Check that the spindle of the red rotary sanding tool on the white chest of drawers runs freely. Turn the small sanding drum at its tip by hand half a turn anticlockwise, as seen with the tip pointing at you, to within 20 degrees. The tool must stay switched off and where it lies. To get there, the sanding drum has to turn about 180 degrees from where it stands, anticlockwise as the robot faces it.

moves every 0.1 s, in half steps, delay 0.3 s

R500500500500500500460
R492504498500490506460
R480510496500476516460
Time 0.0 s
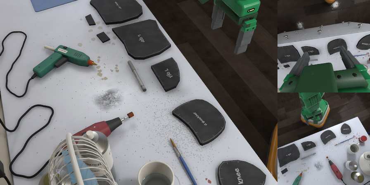C549 R549632408495600501540503408094e598527438

R470518493503460524465
R464526489507444528500
R460530487509436530500
R460530487513434532500
R462530487517432530500e495508468
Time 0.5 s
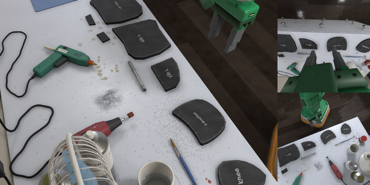C549 R544635407482598500559511420044e599528438

R460528487519430526500e489510464
R462526485522428522500
R462524485526428521500
R460524485528428519500
R458526487532426517500
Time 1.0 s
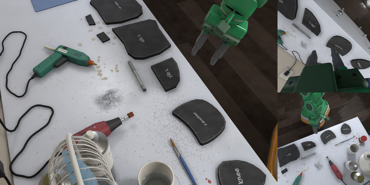C549 R533643404458591497588539474044e597531430

R456522487536424515500e475522445
R458520483536424513500e473524463
R458516483534432511500e475522461
R464514485530442509500
R466510491526448507500e483516458
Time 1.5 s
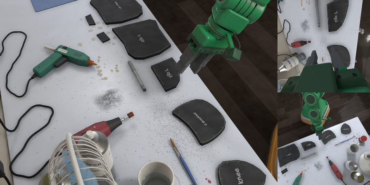C549 R521650400449585492573549547044e591536418

R462508489528446505500e479518468
R452510485534440505500e471524469
R446514483538434503500e467532469
R450518483536434501500e467536471
R448516483534436503500
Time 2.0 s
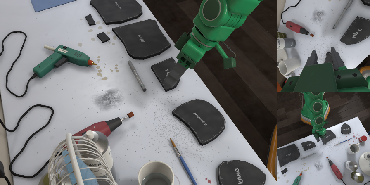C549 R511655396448585488532532589044e585542406

R448518481532438503500
R448516483530442503500
R452514483526448503500
R460512487522458504500
R470510489514468504500
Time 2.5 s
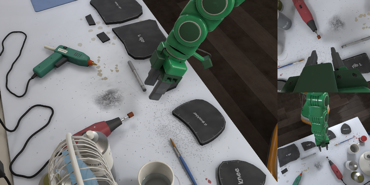C549 R498661391455589490474498597044e577553397

R480506492508480504500
hold
hold
hold
R494502500494498494477
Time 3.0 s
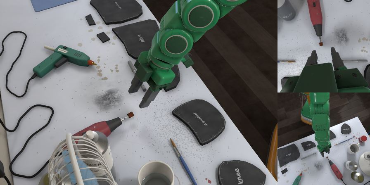C549 R490664389456589491447482583044e571561397

R490506500486498486500
R488508500480498480500
R486510500475498475500
R484512500473498475500
R484512502473498475500
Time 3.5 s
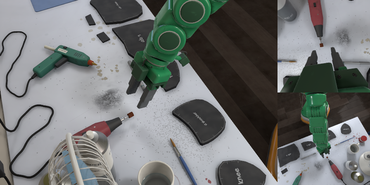C549 R488664389462591485446491584044e568562402

R490516498473496475500
R490512498473496475500
R492516500473498473500
R492514498473498475500
R494516496471498475500
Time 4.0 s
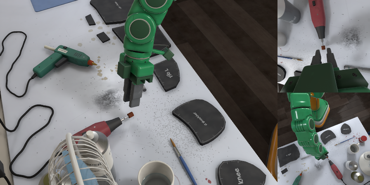C549 R485668388485592464445523581021e554570421

R496514494471498475500
R498516496473498475500e461590539
R498516496475498477500e467592525
R498512496482498480500e476586519
R502512498486498486500
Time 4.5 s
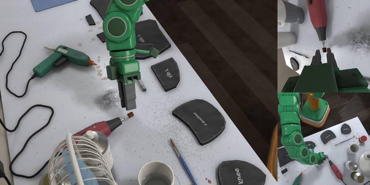C549 R483671387507582443453553571021e541590436

R502506498492500492500
hold
hold
R504510490
R508518482498498498500
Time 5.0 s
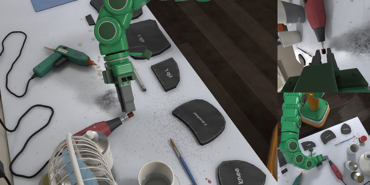C549 R483674386517573434460567563021e536609441

R506516486
R502510494500500500500
R502504496
hold
hold
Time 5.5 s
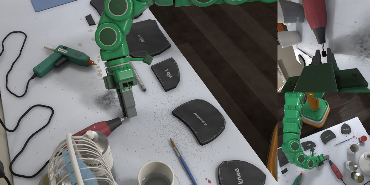C549 R484677383519572433460568562021e535611440

R500498502500500500489
hold
R500500500
hold
R500500500502500500496
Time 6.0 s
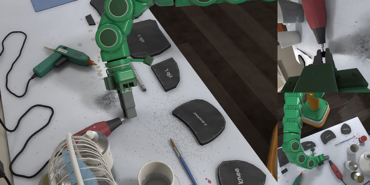C549 R484677383518572433460568562013e536611439

R500500500508500506500
R500500500516500510500
R500496500524500515500
R500500500528498519500
R498498504532498519500
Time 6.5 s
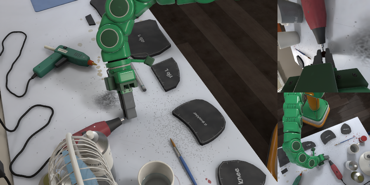C549 R484677383516575436459564565013e536608439

R500498502532498519500
R500496502532498521500
R500498500532498521500
R500498500532500519500
R500498500532500519500
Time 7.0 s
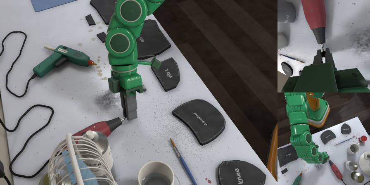C549 R483677384501591459450536579013e541589426

R500498500532498519500
R498496498532498519500
R500498498532498519500
R500500498532498521500
R500498500532500519500
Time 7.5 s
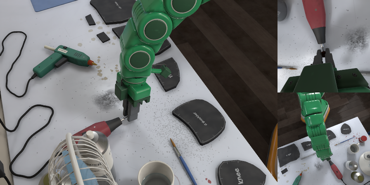C549 R483677384483598487446502584013e550578409

R498496500532500519500
R500498498530498519500
R500498498530498519500
R500498500532500519500
R500498500532500521500
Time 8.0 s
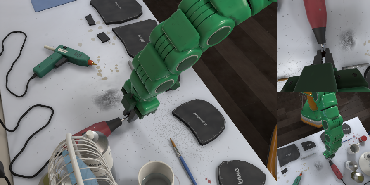C549 R483677385465592516449467580013e559577392

R500498498532498521500
R498498496530498519500
R498498498522500516500
R500500498514500510500
hold
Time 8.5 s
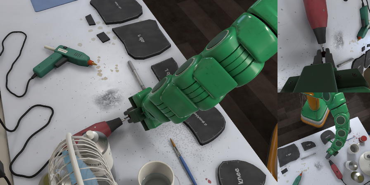C549 R483677385449575542459436565013e567586379

R500500500504500502514
R500498500502500500508
hold
hold
R500500500498498500500
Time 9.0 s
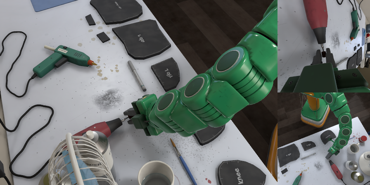C549 R483677385444567549463427558024e570593376

R502498498492500494500
R504494498484500488500
R506492498476500485500
R506492496472500483500
R504490496470500481500
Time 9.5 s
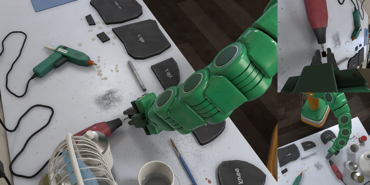C549 R483676384446571546461431561021e569591376

R504486498468500479500
R502486498468500481500
R502490500470500481500
R502496502470500479500
R500498504468500479500
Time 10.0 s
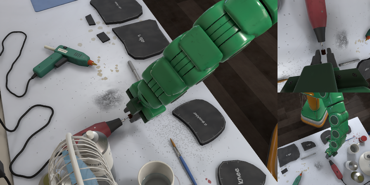C549 R484674384460589523451458576021e565577384

R498500506468502479500
R498500506470500479500
R496500504470500481500
R496498504468500481500
R496498504468500481500
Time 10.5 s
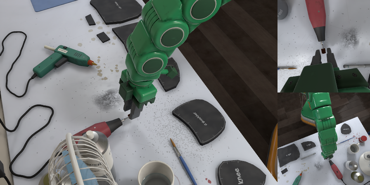C549 R484673384479598495447492584021e555571399

R500502506468500479500
R498502506468500479500
R496502504468500481500
R498504504470500481500
R498502504470500479500
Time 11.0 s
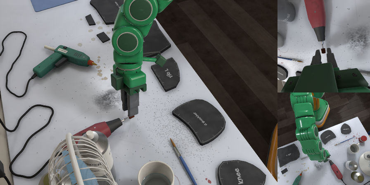C549 R484672385497594467448527581021e546578417

R498502502468502479500
R500506504470502481500
R500504502476500487500
R500504502484500490500
R502504500492500492500
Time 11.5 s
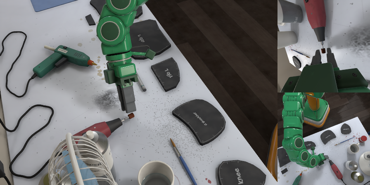C549 R483672386513580441456558569021e538595433

hold
hold
hold
R506512488498502500500
R510520478
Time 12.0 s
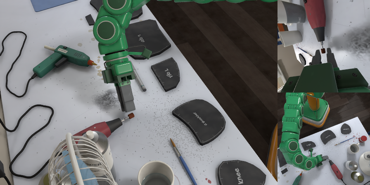C549 R483673386518572433460567562021e535609439

R508516482502502500500
R502508490502502502500e502490484
Re502494488
hold
hold
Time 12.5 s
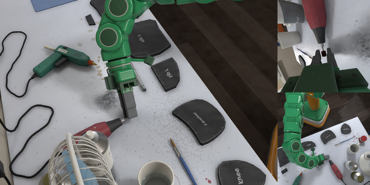C549 R484677383517572433461568563021e536607437

R502500498500500500488
hold
hold
R500500500
R500500500502500500500
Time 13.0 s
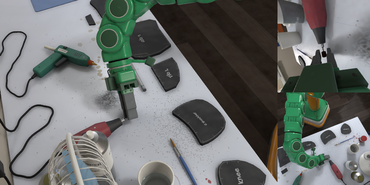C549 R484677382517572433461568563014e536606436

R500500500508500504500
R498500500516500510500
R498500502524498515500
R500498504530498517500
R498498506532498519500
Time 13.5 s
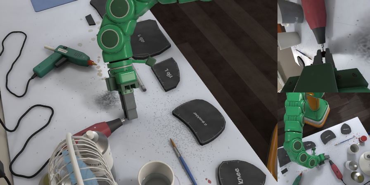C549 R484677382515575436460564565013e536604435

R498498504532498521500
R498498504532500521500
R500498502532500519500
R500496504532498519500
R500500502532500519500
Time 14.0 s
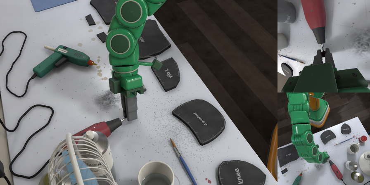C549 R484678383500591459451536579013e541586423

R498496502532500519500
R498498502532500519500
R498498502532500519500
R498498502532500517500
R498498502532500519500
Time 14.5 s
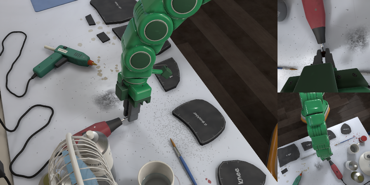C549 R484677384482598488448501585013e549576407

R500498502532500519500
R500498502532500519500
R498498502532500519500
R498498502532500519500
R498498502532500519500
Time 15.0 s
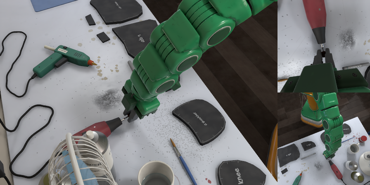C549 R483677385465592517451467580013e558576390

R500498502532500519500
R498500502530498519500
R498500500522498516500
R498498498514500510500
hold
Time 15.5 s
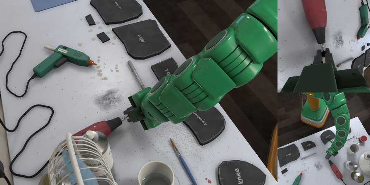C549 R483677386450575543460436565013e566586379

R498500502502500502500
hold
hold
R500500500500500500514
R500500500500500500508
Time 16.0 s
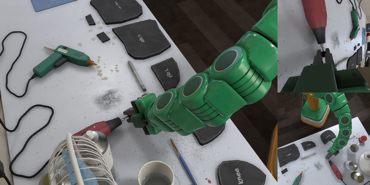C549 R483677386445567549464427558013e569592376

hold
hold
R502498500
R506494496492498498500
R508488490484498496500
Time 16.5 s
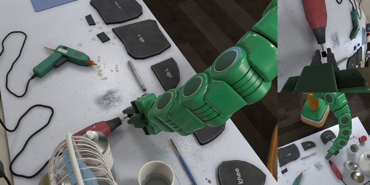C549 R482677386445567549464427558021e569592376

R512476488476496493500
R516466484470494491523
R520450488466496491500
R522440488464496491500
R522432496466494491500
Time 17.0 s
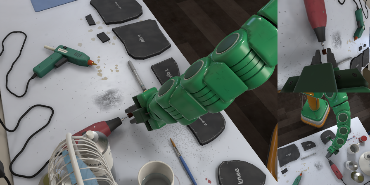C549 R485673384446575538460437567021e571584376

R522430504466494491500e507404552
R518434516466496491500e504416574
R511440524468496491500e496428590
R511454524474496493500
R508472520482496494500
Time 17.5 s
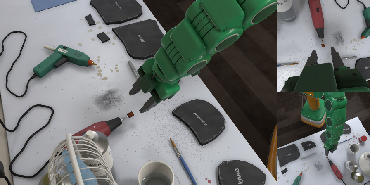C549 R491656383451587508452466581044e574557383

R502484512490498496500
hold
hold
hold
hold
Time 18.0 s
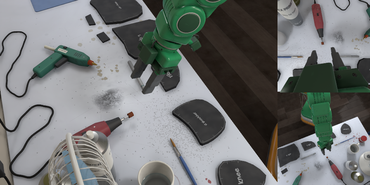C549 R493647387455589490448483584044e573544402

hold
hold
hold
hold
hold
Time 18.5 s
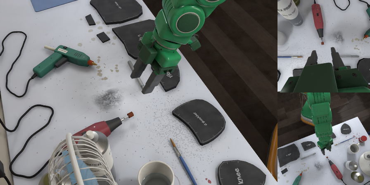C549 R493647387455589490448483584044e573544402

hold
hold
hold
hold
hold
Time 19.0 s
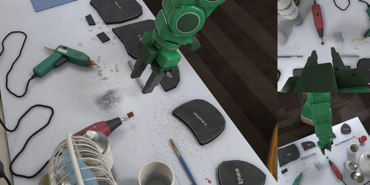C549 R493647387455589490448483584044e573544402

done
